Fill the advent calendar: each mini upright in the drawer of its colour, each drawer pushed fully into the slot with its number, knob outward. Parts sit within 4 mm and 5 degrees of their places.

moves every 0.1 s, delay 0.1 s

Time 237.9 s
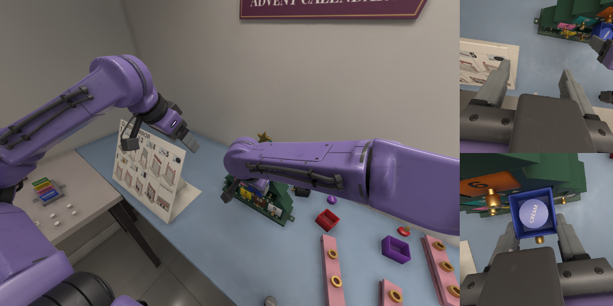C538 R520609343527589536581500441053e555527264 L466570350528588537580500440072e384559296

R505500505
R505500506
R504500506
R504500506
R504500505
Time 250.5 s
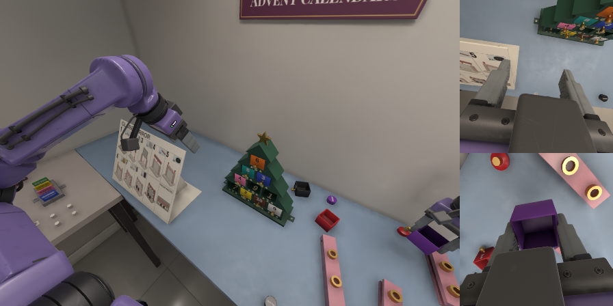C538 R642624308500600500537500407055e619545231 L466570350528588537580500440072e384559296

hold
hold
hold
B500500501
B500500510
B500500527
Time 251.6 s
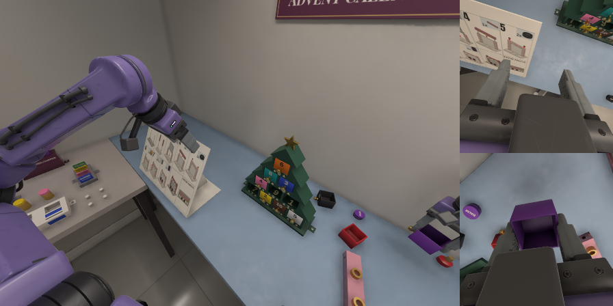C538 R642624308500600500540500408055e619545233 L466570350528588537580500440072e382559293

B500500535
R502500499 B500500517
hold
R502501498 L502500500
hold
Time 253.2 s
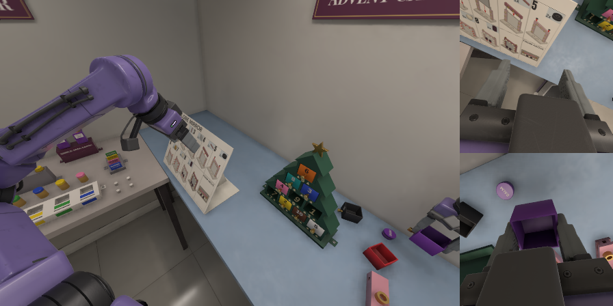C538 R643625307500600500555500416055e620547230 L466570350528588537580500440072e384559296

R506514496500464500500e509516494
R507515495500463500500e509517493
R507516494500462500500e509518493
R507516493500462500500
R507516493500462500500
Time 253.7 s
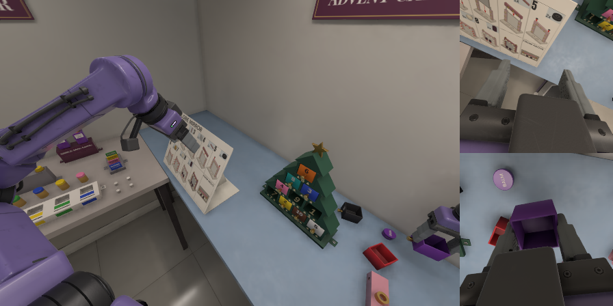C538 R645631306500600500589500455055e623553228 L466570350528588537580500440072e384559296

R507516493500463500500
R507515495500463500500
R508516496500463500500
R509515497500464499500
R509514498501466500500e504513499
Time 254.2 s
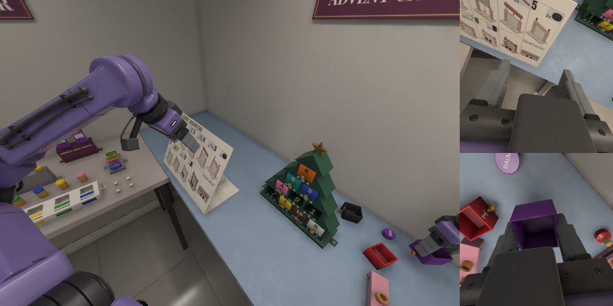C538 R648637303500600500600500507055e625559227 L466570350528588538580500440072e384559296

R508512499500469500500e503513498
R508510500500472500500
R506509500500475500500
R505508501500478500500
R504507500500482500500
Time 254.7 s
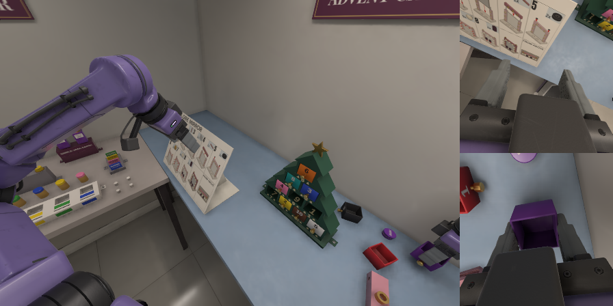C538 R651642303500600500588500548055e626563227 L466569350528588537580500440072e384559296

R502506501501486499500
R501510500
R500514500500496500500
R500514499
R500511500
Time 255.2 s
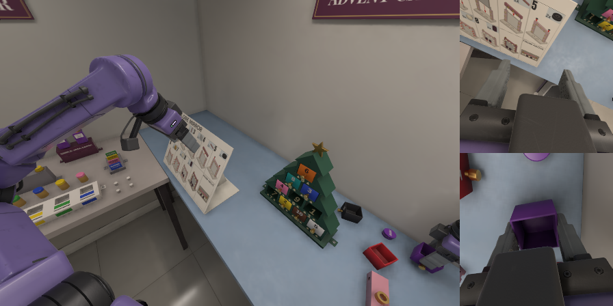C538 R652646303500600500579500561055e626565228 L466569350528588538580500440072e384559296

hold
R500503500
hold
R500500500
hold
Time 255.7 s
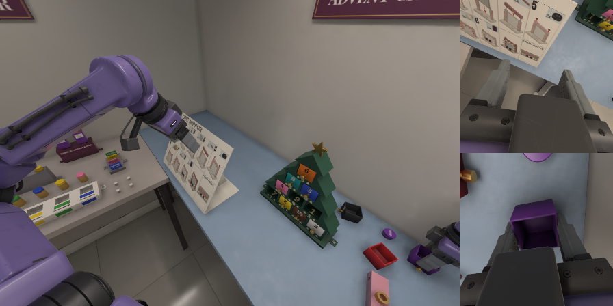C538 R652649303500600500579500561055e626565229 L466569350528588537580500440072e384559296

hold
R500500500500500500517
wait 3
R500496500
R500489500
R500482500
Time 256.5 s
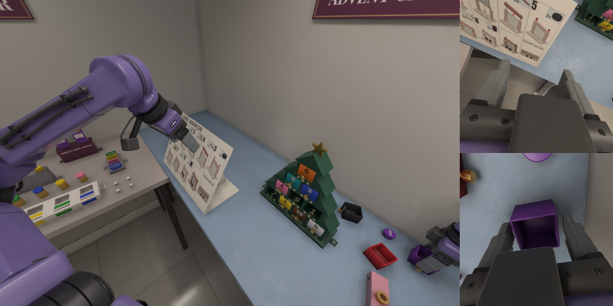C538 R652648303500600500579500561072e626565228 L466570350528588537580500440072e384559296

R500478500
R500481500
R500488500
hold
hold
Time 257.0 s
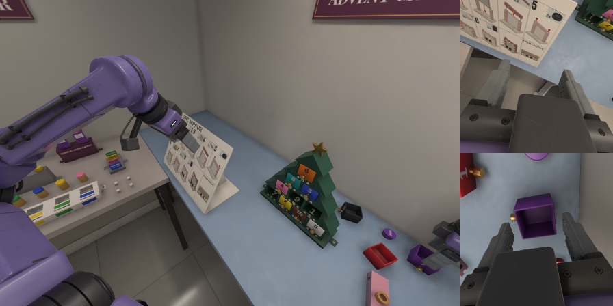C538 R652641303500600500579500561072e626563227 L466569350528588537580500440072e384559296

hold
R498499501501501500488
R496497503501504500500
R491494506502508501500
R486490509502513501500e500498499
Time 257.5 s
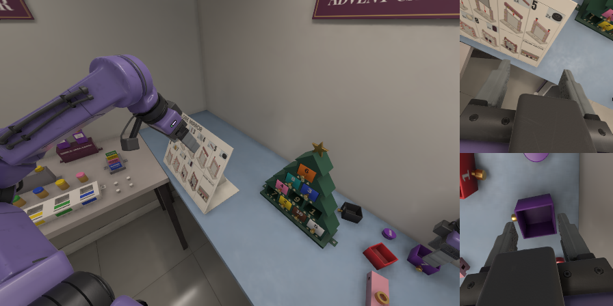C538 R651640304500600501581500558060e626562227 L466569350528588538580500440072e384559296

R481488513503517502500e499496499
R479487516504521502500e498493501
R479491519505522503500
R481495522506523503500
R485500524507523503500
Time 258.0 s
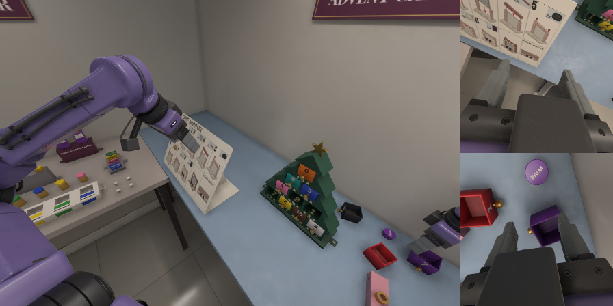C538 R643636311498600507594500533060e625560228 L466570350528588538580500440072e384559296

R489503526508523502500
R494506526509522501500
R499508525509522501500
R502509522508520500500
R503509518507518500500
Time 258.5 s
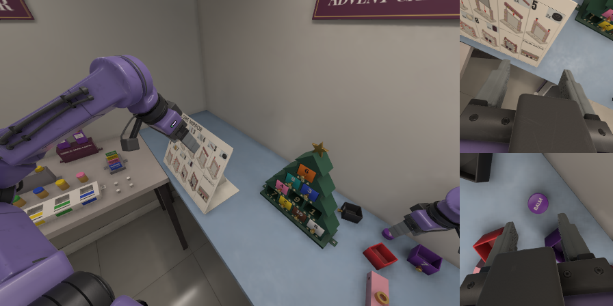C538 R641639321500598519600500501060e624559233 L466570350528588538580500440072e384559296

R502508513506513500500
R502507507504509500500
hold
hold
hold
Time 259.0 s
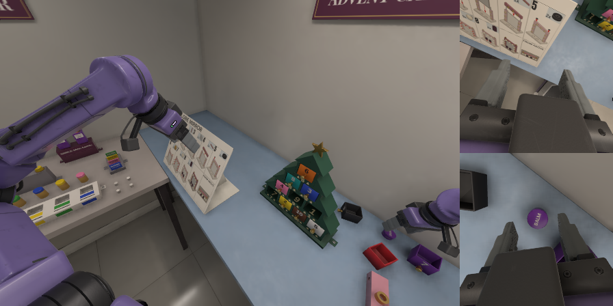C538 R642641325503597524599500488060e623559234 L466570350528588538580500440072e384559296

hold
R500505500
R500511500e501506501
R500520499e502511503
R500525499
R501524499
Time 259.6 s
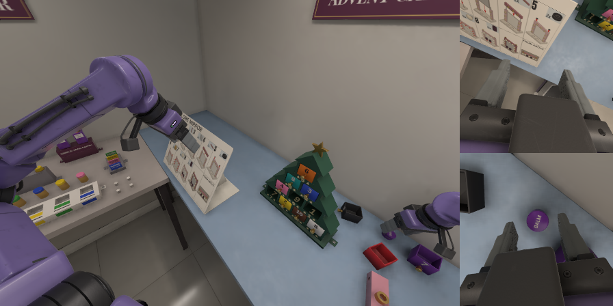C538 R642647324503597524599500488060e624562235 L466570350528588537580500440072e384559296

R501518500
R500510500
hold
hold
hold
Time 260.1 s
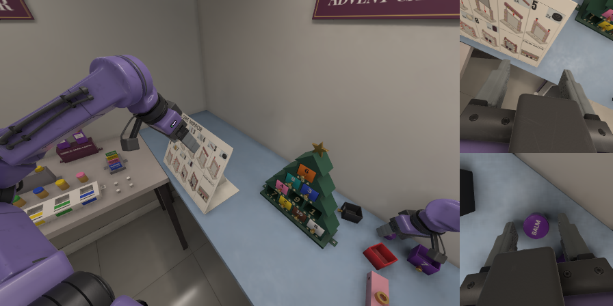C538 R642651324503597524599500488060e624563236 L466570350528588538580500440072e384559296

R500500500500500500472
hold
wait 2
R500499500
R500494500
R500487500
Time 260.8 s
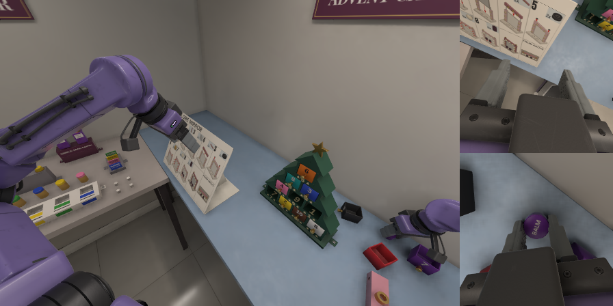C538 R642651324503597524599500488035e624563236 L466570350528588537580500440072e384559296

R501480497500504500500
R502475494500508500500
R505471488500514500500
R508470483500519500500
R510473478500523500500e502485477
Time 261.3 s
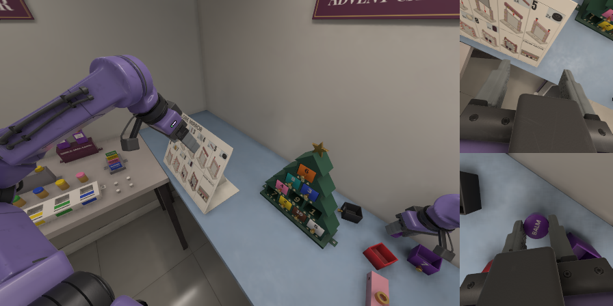C538 R643642322506597524598500478035e624558231 L466570350528588537580500440072e384559296

R512476476500524500500
R513482474500525500500
R514488474500525500500
R514495473500525500500
R514501474500525500500
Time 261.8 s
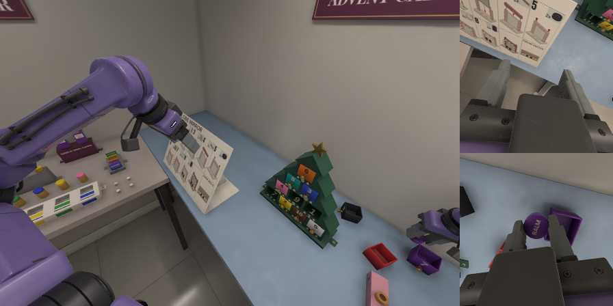C538 R648634312513597521584500446035e624553222 L466570350528588537580500440072e384559296

R512505476499524500500
R510507480499521500500e500499492
R507507487499516500500
R504507493500510500500
R501505497500505500500
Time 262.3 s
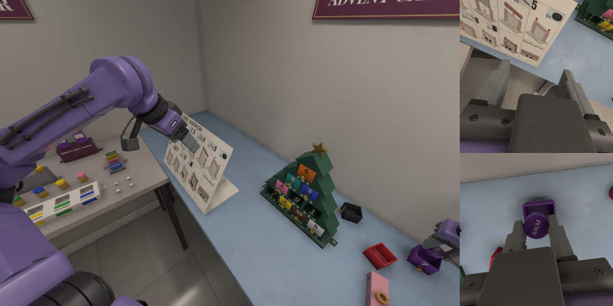C538 R652636304519597516564500423035e624552219 L466570350528588537580500440072e384559296

R500503499
R500501500500501500500
R500500500
hold
hold
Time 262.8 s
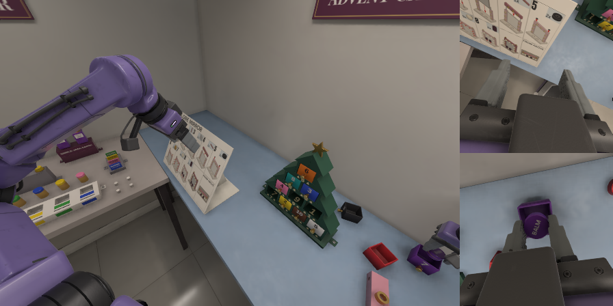C538 R653637303519597515561500421035e624552219 L466570350528588538580500440072e384559296

R499506500
R499512500
R499515500
R500513501
R500508500
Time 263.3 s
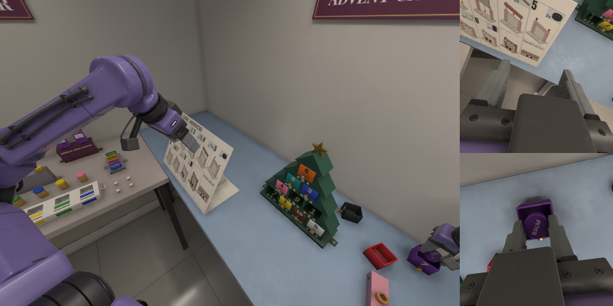C538 R652641303519597515561500421035e624553220 L466570350528588537580500440072e384559296

R500504500
hold
hold
hold
R500500500500500500537
hold
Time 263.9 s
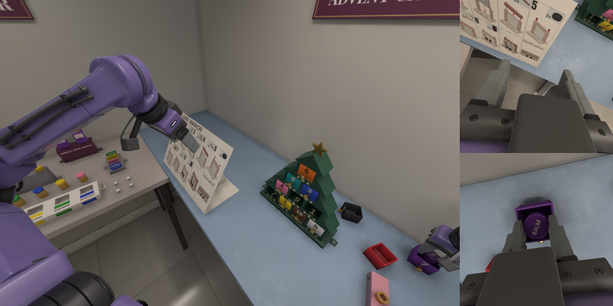C538 R652642303520597515561500421040e625553221 L466570350528588537580500440072e384559296

hold
hold
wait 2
R499501499501500499500
R498502498502500497500
R496504497505501494500
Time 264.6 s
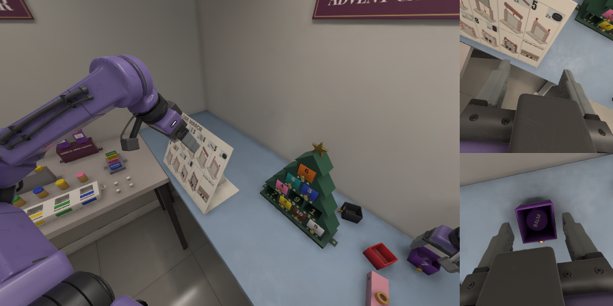C538 R652642303521597516561500421072e625553220 L466570350528588537580500440072e384559296

R494506496507501491500
R492507495508500489500e501499484
R492508494509500489500
R494508496508500491500
R496509497506500493500
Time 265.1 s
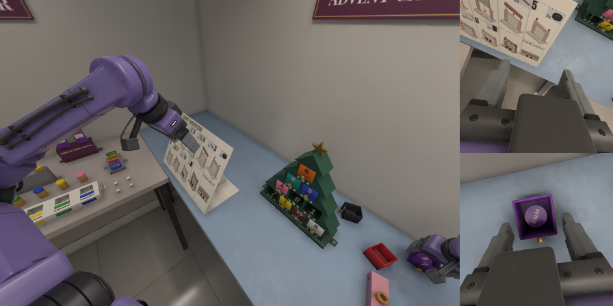C538 R650645301534590526561500420072e625553215 L466570350528588537580500440072e384559296

R498510499
R498510500
R499507500
hold
R500501500
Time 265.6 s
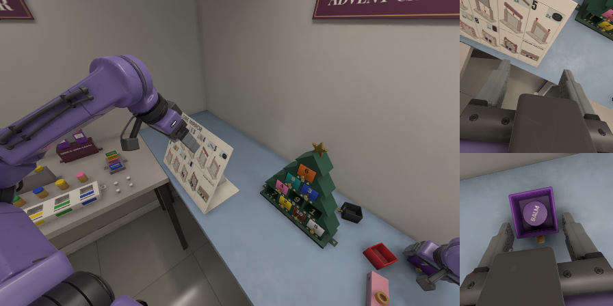C538 R649649301537589528561500421072e625553215 L466570350528588537580500440072e384559296

hold
hold
R500500500500500500479
hold
hold
hold
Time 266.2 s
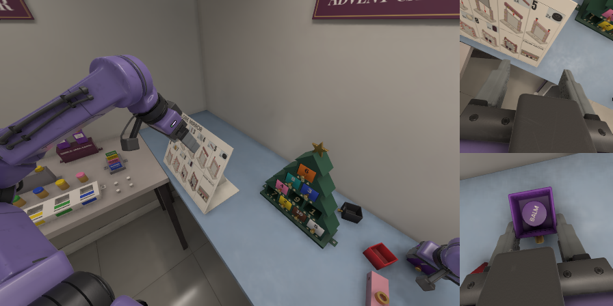C538 R649649301537588528561500421053e625554215 L466570350528588537580500440072e384559296

R500498500
R500494500
R500490500
R500486500
R499484499
R498482500
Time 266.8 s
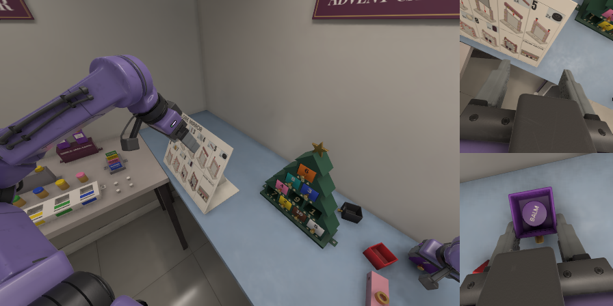C538 R649645301537588528561500421053e625552214 L466570350528588537580500440072e384559296

R496483500
R494483501
R491483501e498495494
R488484501
R484484501
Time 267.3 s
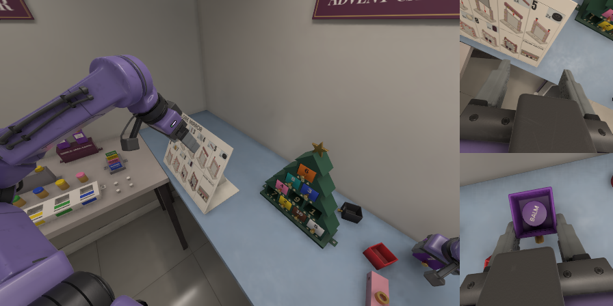C538 R646638301537588528561500421053e624550211 L466570350528588537580500440072e384559296

R481485501
R478486501
R475487501
R471488501e494488502
R467488501e494488504
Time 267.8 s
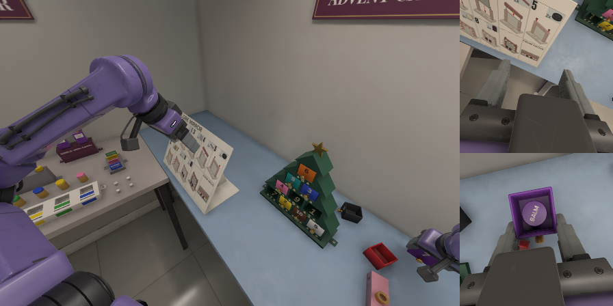C538 R637632301537588528561500420053e621545211 L466570350528588537580500440072e384559296

R464488501e493487505
R461489501
R459490500
R458490499
R459491498e489484510
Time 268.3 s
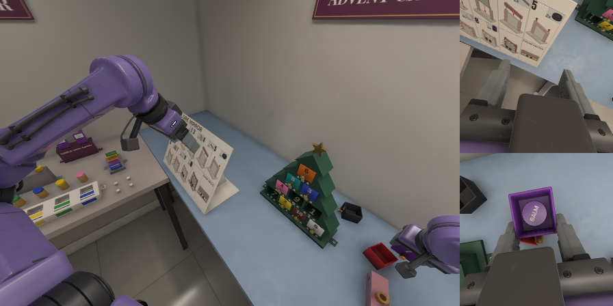C538 R621627302537588528561500420053e617538215 L466570350528588537580500440072e384559296

R460491498e489485509
R462492497
R464492496
R466492496
R467492496
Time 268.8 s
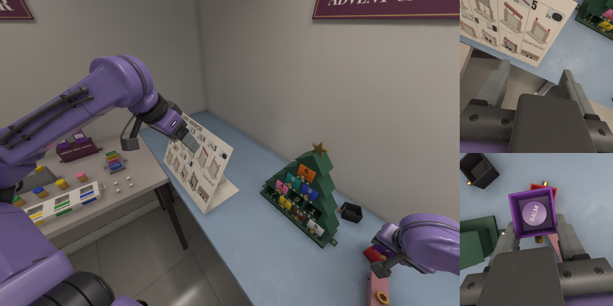C538 R605624300537588528561500420053e612531219 L466570350528588537580500440072e384559296

R468492496e487487509
R469493496e488489509
R470494497e488489509
R470494498e486489510
R470494499e485488512
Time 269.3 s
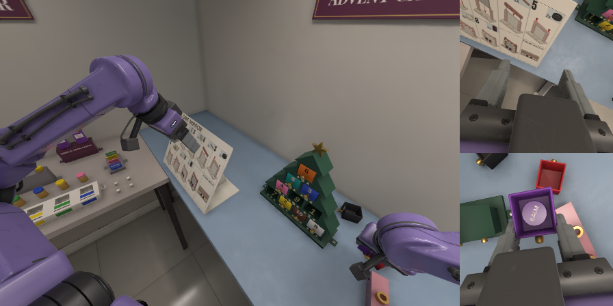C538 R592621299537588528561500420053e606526223 L466570350528588537580500440072e384559296

R470495499e484489512
R470496501e483489514
R470497501500499500500e482490515
R470497504e481490517
R469498506e480491520
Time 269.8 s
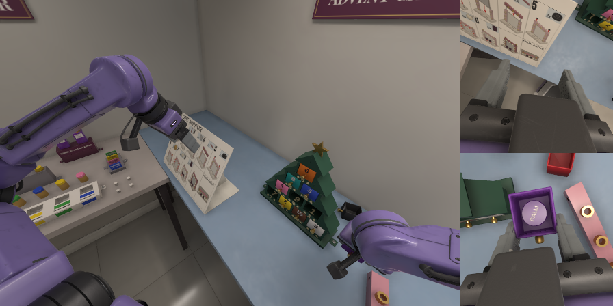C538 R579619299537588529561500421053e599521229 L466570350528588538580500440072e384559296

R466500509e477492524
R463502512e474494527
R459505518e469497534
R454508525e465501540
R451512532e461506546
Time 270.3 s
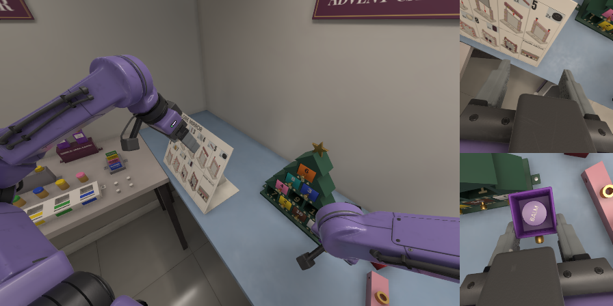C538 R564620305537588528561500421053e587519241 L466569350528588538580500440072e384559296

R451515538e460512549
R453518543e460518548
R455520546e462524547
R459521548e464528543
R462522548e467532540
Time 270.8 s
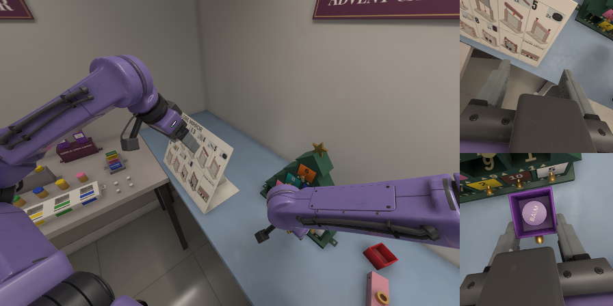C538 R544628323537588528561499421053e570526261 L466570350528588538580500440072e384559296

R467521547e470533535
R471520545e473534531
R476519543e476534526
R480517541e479534523
R485516539e485535520
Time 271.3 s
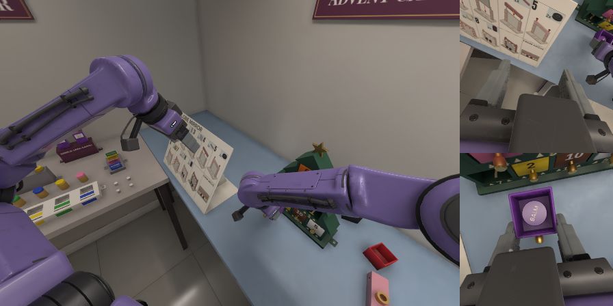C538 R532636341537589528561499421053e559541274 L466570350528588538580500440072e384559296

R490514537e492537519
R497511532e498533515
R504507525e502524510
R508503517e504514505
hold
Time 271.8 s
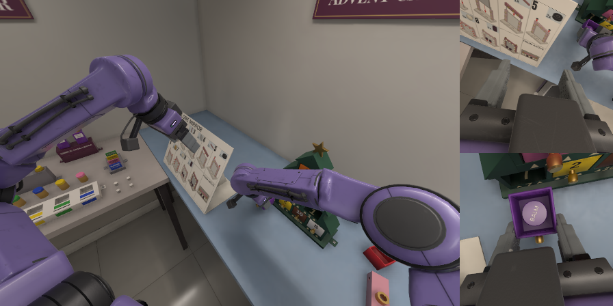C538 R530641353537589528561500421053e557553280 L466570350528588537580500440072e384559296

hold
hold
hold
R501500500
R502500501
R503501502
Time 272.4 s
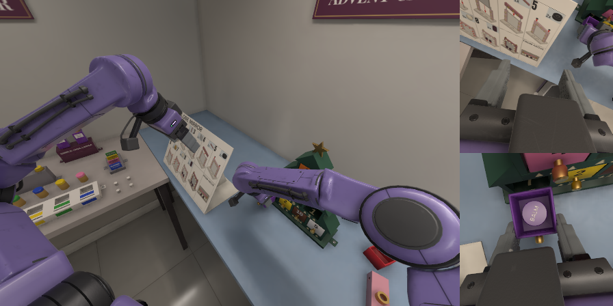C538 R531640354537588529561500421053e558553280 L466569350528588537580500440072e384559296

R504501503
R504501504
R505500504
R506500504
R506500504
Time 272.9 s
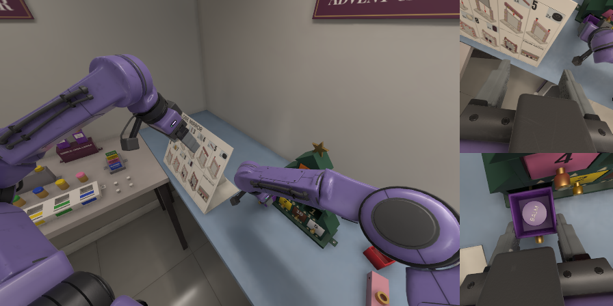C538 R533641356537588529561500421053e558554280 L466569350528588537580500440072e384559296

R506500505
R506500505
R507499505
R507499504
R506500504
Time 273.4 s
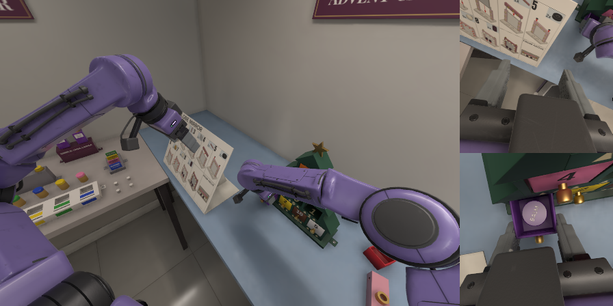C538 R535641358537588529561500421053e559555281 L466569350528588537580500440072e384559296

R506500504
R506500505
R506500505
R506500505
R506500504
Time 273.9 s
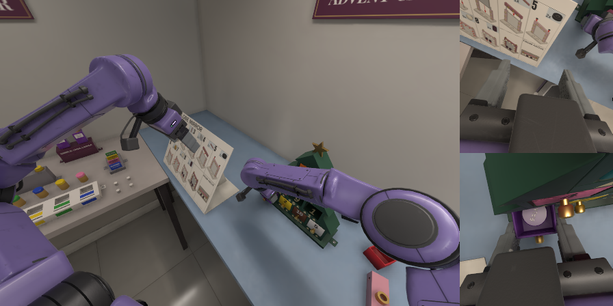C538 R538641360537588529561500421053e560556281 L466569350528588537580500440072e384559296

R506499504
hold
hold
hold
hold
R500500500500499500511
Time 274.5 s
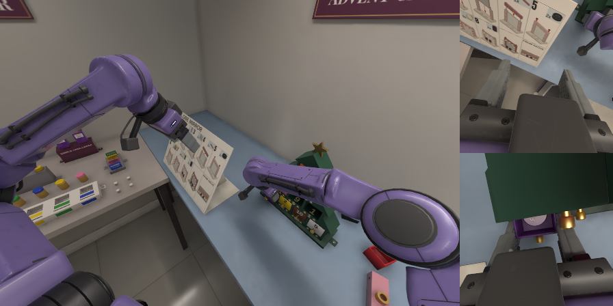C538 R539641361537588529561500421053e560556281 L466569350528588537580500440072e384559296

hold
hold
hold
R499500499
R496501497
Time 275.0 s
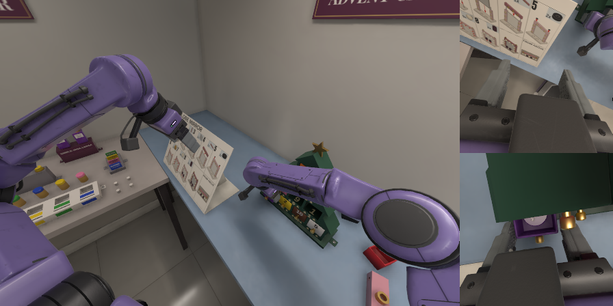C538 R539641361537588529562500422064e560556281 L466569350528588537580500440072e384559296

R492503493
R486505489e496499500
R485506487
R486505489
R491504492
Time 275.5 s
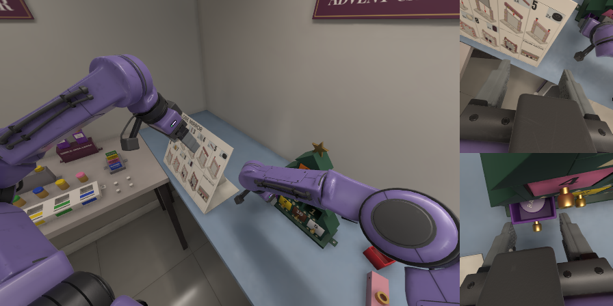C538 R535643357537588529562500422064e559556281 L466569350528588537580500440072e384559296

R495502496
hold
hold
hold
R500500499500500500466
hold
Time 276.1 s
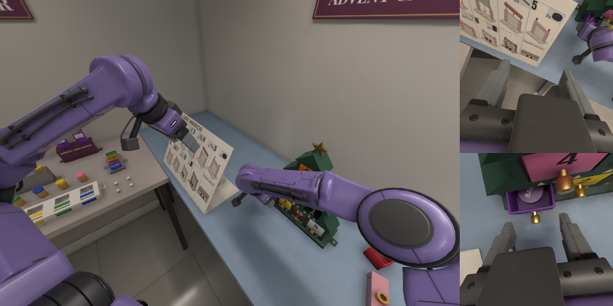C538 R533643356537588529562500422062e558555281 L466569350528588537580500440072e384559296

hold
hold
R501500501
R503500502
R506500504
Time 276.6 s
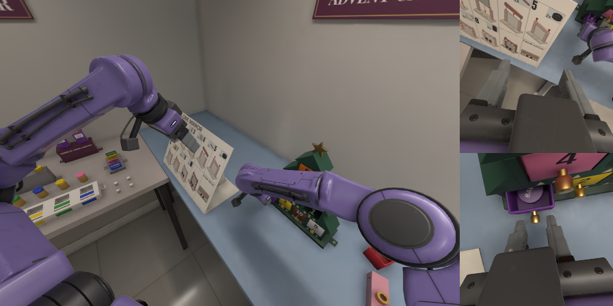C538 R533643356537588529562500422030e558555281 L466569350528588537580500440072e384559296

R508500506
R509500507
R509500507
R509500507
R509500507
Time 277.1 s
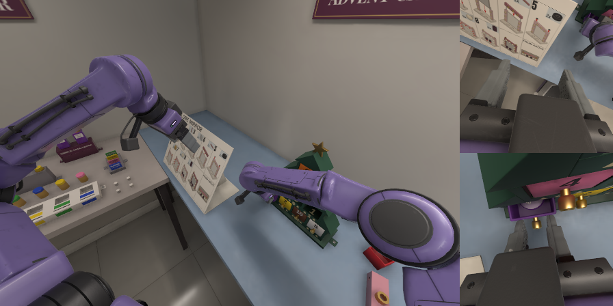C538 R537643359537588529562500422030e559557281 L466569350528588537580500440072e384559296

R509499507
R508500505
R506500504
hold
R501500501
